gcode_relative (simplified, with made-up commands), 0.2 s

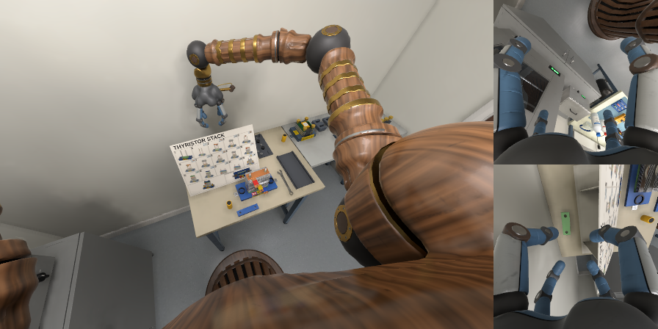R 767 -113 313, 0 0 -100, -60 80 0, 83, tips 0 -56 179, 48 0 178, 0 47 178, -47 0 178. L 128 527 514, 0 0 -100, 0 -100 0, 195, tips 0 110 179, 110 0 179, 0 -110 179, -110 0 179. Base. Head -22 55. Camera 105 -26 849, 53 -22 -82, -38 -93 0

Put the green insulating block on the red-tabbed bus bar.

T1 G91 G1 X26.3 Y11.3 Z-29.9 A0.0 B-0.3 C3.5 S82.9
T1 M100 (index) 2.6 0.0 0.5
T1 M100 (middle) -0.1 3.9 0.4
T1 M100 (ring) -4.0 0.0 0.4
T2 G91 G1 X0.0 Y0.7 Z-0.3
